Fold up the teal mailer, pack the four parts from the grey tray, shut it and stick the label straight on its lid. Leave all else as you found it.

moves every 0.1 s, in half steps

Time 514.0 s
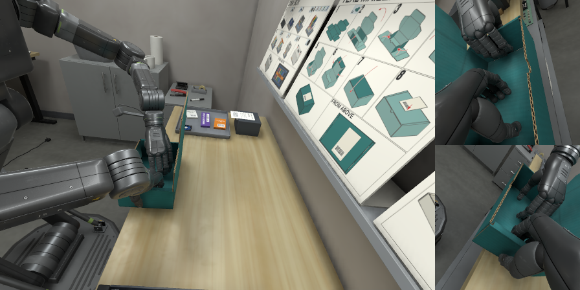C533 R464617346500600501497499600003t515538623i520556624m504557624r488558621l473558609e413549272 L463618383499600500461500592051t514484624i521418626m504418626r488419622l472416609e419554473

R499504504 L495416506500494500500t500504500i500496500m500495500l500497500
Rt504530485r500497499l500499500 L489410509500482500500t501505500i499500500m500499499
L481422515501474501500m500501499r500499500
L479424516501472501500i500501500
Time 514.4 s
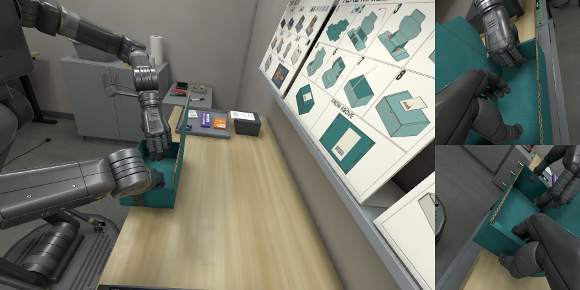C533 R464617347501600501497499600003t515538623i520556624m504557624r487557621l473557609e413549272 L461601385499600500450500587058t515489624i521416626m504416625r488416622l472414609e419548477

L485440525503470500500t500507500i500495500m500495500r500494500l500497500
L495456538501464499500t500511500i500490500m500490500r500490500l500493499
L502472548500460497500e480486533
L505478554500458497500l500496499
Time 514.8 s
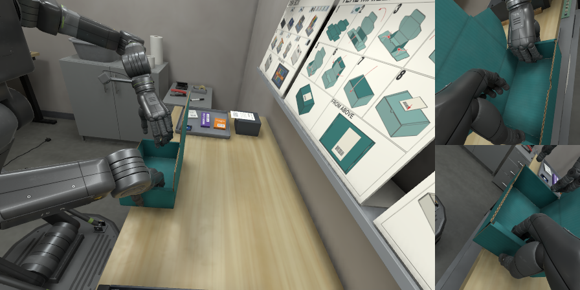C533 R464617347501600501497499600003t515538623i520556624m504557624r487557621l473557609e413550272 L461593393501600500430500572077t515499624i521407626m504407625r488407622l472407608e416545483

R493504499499502501500 L505478554500460497500l500497499
L505478554499460499500
L505476551499460499500
L505476551500460497500
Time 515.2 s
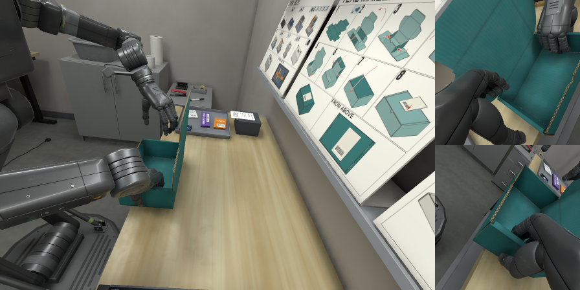C533 R464617347500600501497499600003t515538623i520557624m504557624r487557621l473557609e413550272 L462589403502600499413502550078t515500624i521407626m504406625r488407622l472405607e411544489

R494504497500502500500 L505476551500458497500
L505478551500458497500
Rt503529486m500492496r501496499l500499500 L504478552500460497500
R496504499497502500500 L504476552500460497500
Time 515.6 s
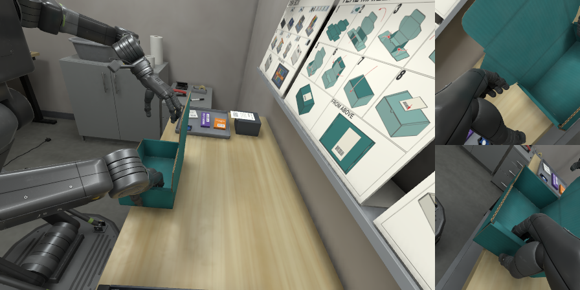C533 R464617347500600501498499600003t515538623i520557624m504557624r487557621l473557609e413550271 L463585412504600500404504527078t515500624i521407626m504406625r488407622l472405607e408543493

R494504497 L506476552500460497500
L506476549500460497500
R494504497500502500500 L505478551500460497500
L505476551500458497500e495486509
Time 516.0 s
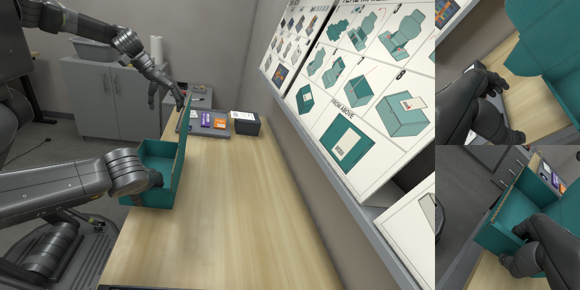C533 R464617347501600500499500600003t515538623i520557624m504557624r488557621l473557609e413549271 L465580424506600500400506495078t515500624i521407626m504406625r488407622l472405607e405542495

R493502499499502501500 L505476551500458497500
R493502499499502501500 L505476551500460497500
L503484538501470499500
L501490520501484499500
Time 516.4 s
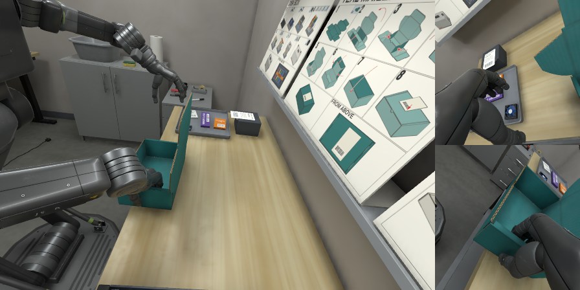C533 R463617347500600500500500600003t515538623i520557624m504557623r488556621l473557609e413549271 L466577433507600502404507472078t515500624i521407626m504406625r488407622l472405607e405540496

hold
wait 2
Ri500486494m501492496r500496498l500499500
L496496499
L494496497
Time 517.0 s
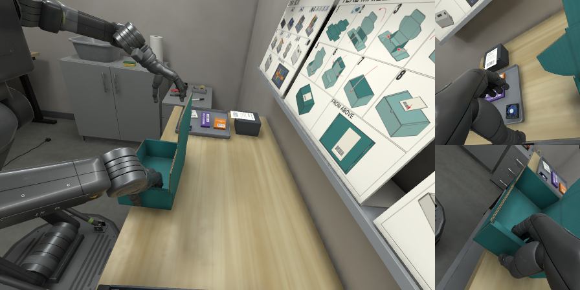C533 R463617347500600500500500600003t515538623i521557624m505557623r487556621l472556609e412549271 L466576433507600502405508471078t515500624i521407626m504406625r488407622l472405607e405540496

L494496497
hold
hold
hold
B506505500
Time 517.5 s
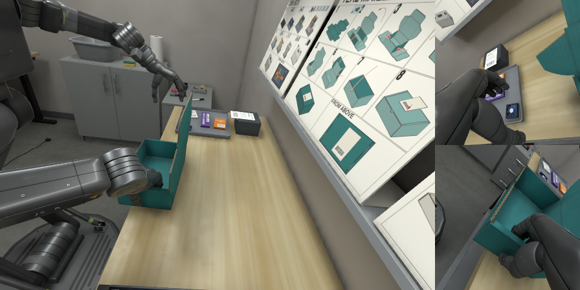C533 R463617347500600500500500600003t516538623i521557624m505557623r487556621l473556609e412549271 L466576433507600502405508471078t515500624i521407626m504406625r488407622l472405607e405540496

B518513500
Rt502529486 B531522500
B540529500
B546533501
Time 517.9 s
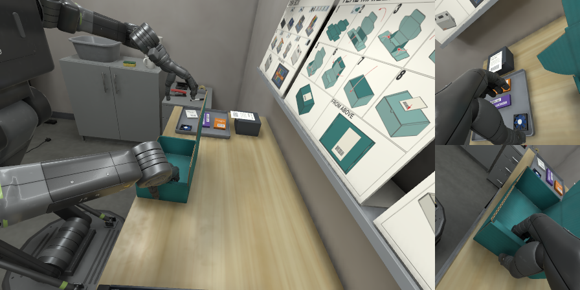C533 R476617356500600500500500600003t516538623i521557624m505557623r487556620l473556609e424549279 L479576442508600502405508471078t515500624i521407626m504406625r488407622l472405607e416540504

B545532501
B539527500
R495502493 B527519500
Rt501528487m500491496 B514510500
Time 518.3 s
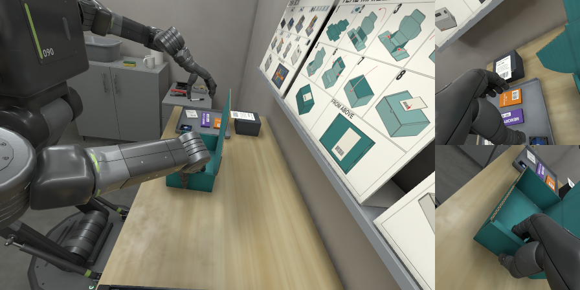C533 R492617368500600500500500600003t516538623i521557624m505556623r487556620l473556609e440549290 L495577454507600502405507471078t515500624i521407626m504406625r488406622l472405607e432540516

hold
hold
hold
hold
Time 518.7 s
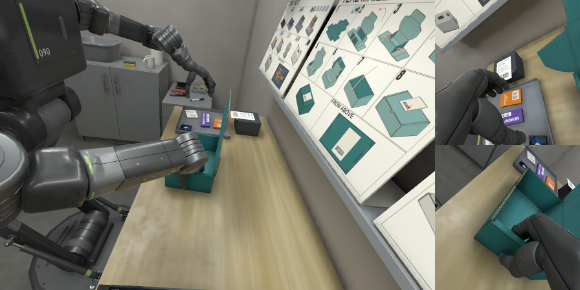C533 R491617366500600500500500600003t516538623i521557624m504556623r487556620l473556609e441549291 L493576452508600502405508471078t515500624i521407626m504406625r488406622l472405607e433540516

hold
hold
hold
hold
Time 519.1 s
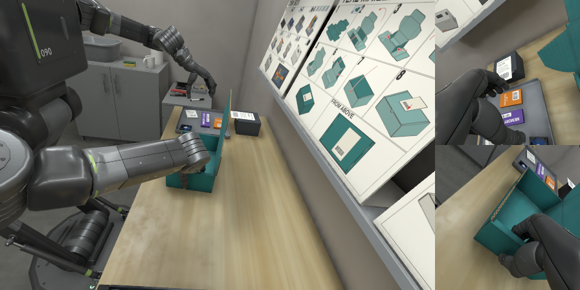C533 R491617367500600500500500600003t516538623i521557624m504556623r487556620l473556609e441549291 L494576453507600502405508471078t515500624i521407626m504406625r488406622l472405607e433540516

R499498499500502500500t500525489i499487495m500492496
R501496499500506500500t500512496i500494498m500496498r500498499
R501496499500508500500t500499500i501500500m501500500r500501500
R501494499500508500500i500501500m500501500l500501500
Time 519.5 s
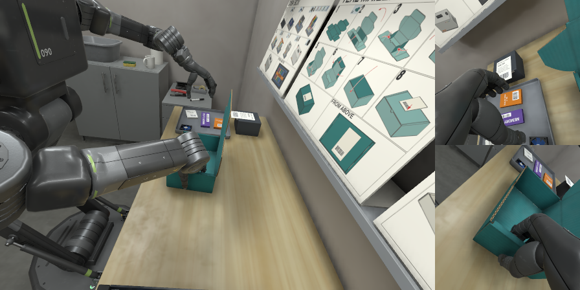C533 R492617367500600500504500600006t516536624i522558625m504557624r487557620l473556609e441549291 L494576453507600502405508471078t515500624i521407626m504406625r488406622l472405607e433540516

R500494497500506500500t500499500i500502500m500502500r500502500l500502500
R500488497501506499500t500499500i500503500m500502500r500502500l500503500
R499462499t500497500i500504500m500504500r500504500l500505500
R499432499t500489500i500510501m500510501r500510500l500513500
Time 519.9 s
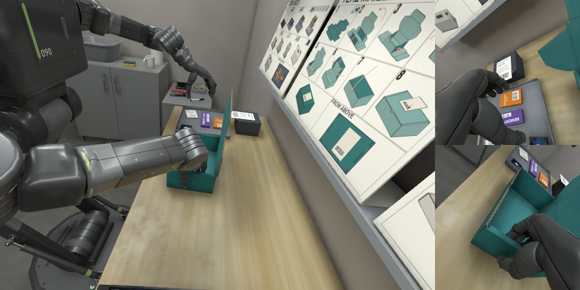C533 R492612366500600501507499600013t516534624i521562625m504561624r487560621l473560609e440548289 L494576453507600502405508471078t515500624i521407626m504406625r488406622l472405607e433540516

R499412499i500508501r500510501
R497414497l500509500
R491440481
R484472464r500501500e482478472
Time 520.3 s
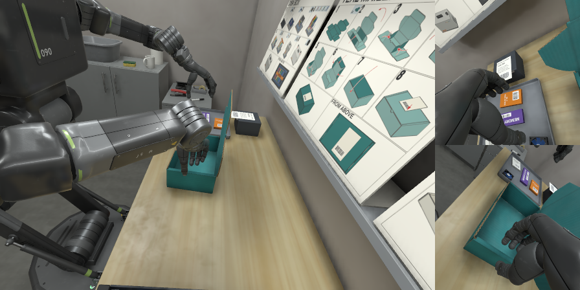C533 R491599364500600500507500600029t515524624i521569625m504569625r487569621l473571609e440542286 L494576453507600502405508471078t515500624i521407626m504406625r488406622l472405607e433540516

R487498467
R494510486
R499516499
R499516501
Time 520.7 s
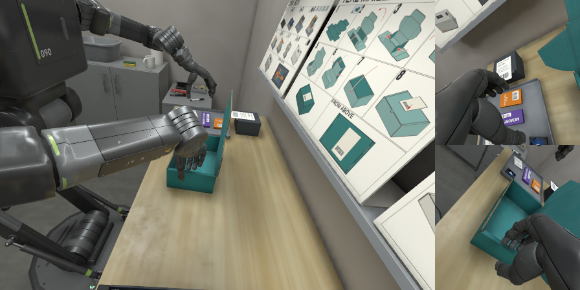C533 R490601361500600501507499600030t515524624i521569625m504569625r487569621l473572609e437541283 L494576453507600502405508471078t515500624i521407626m504406625r488406622l472405607e433540516

R497510500
hold
Ri500502500
hold
